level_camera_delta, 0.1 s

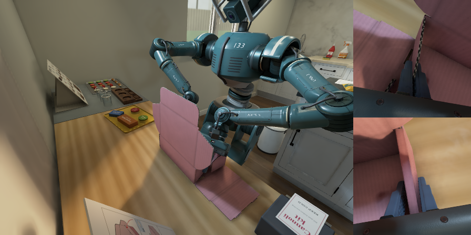R -12 458 608, -38 88 -30, -58 2 81, 22. L 105 456 427, -38 79 -48, -78 1 63, 2. Base. Camera 481, 0 49 87, 100 -1 0

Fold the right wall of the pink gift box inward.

R504500490500501502517 L500512501501502501498 B500500500
